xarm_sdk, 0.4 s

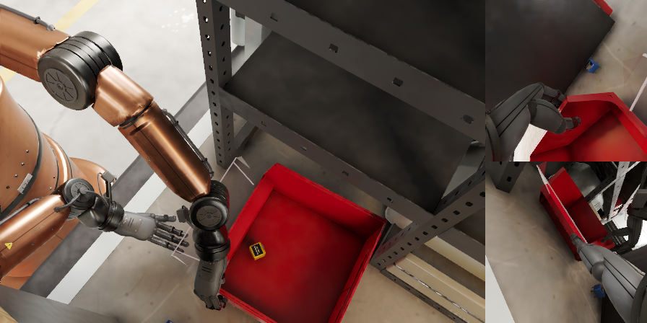R 469 140 599, 15 5 -99, 93 33 16, 22, tips 46 87 63, 22 118 84, 4 126 90, -15 122 82. L 669 120 671, 30 8 -95, -25 97 0, 19, tips 13 -22 105, 18 -54 105, 3 -54 105, -10 -56 102. Camera 780 47 1554, -24 34 -91, 82 58 0
right.set_servo_cartesian([468.9, 139.8, 599.5, 170.8, 0.1, 109.6])
right.set_gripper_position(234)
right.move_thumb(46.3, 87.3, 62.6)
right.move_index(22.2, 118.4, 84.2)
right.move_middle(4.0, 125.8, 89.5)
right.move_ring(-14.8, 121.6, 82.0)
left.set_servo_cartesian([669.3, 120.4, 671.0, 179.7, 18.3, -165.4])
left.set_gripper_position(203)
left.move_thumb(12.7, -22.4, 104.8)
left.move_index(17.8, -54.1, 105.4)
left.move_middle(3.4, -54.4, 105.5)
left.move_ring(-10.5, -56.2, 101.8)

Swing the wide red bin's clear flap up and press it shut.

right.set_servo_cartesian([494.5, 143.1, 624.1, 164.6, 0.2, 109.7])
right.set_gripper_position(236)
right.move_thumb(46.3, 86.8, 62.5)
right.move_index(22.5, 119.9, 81.3)
right.move_middle(4.0, 128.5, 85.8)
right.move_ring(-14.9, 122.0, 81.6)
left.set_servo_cartesian([669.3, 120.4, 671.3, 179.7, 18.3, -165.4])
left.set_gripper_position(43)
left.move_thumb(12.7, -30.3, 104.8)
left.move_index(17.8, -45.2, 105.5)
left.move_middle(3.4, -45.5, 105.5)
left.move_ring(-10.5, -49.9, 101.8)
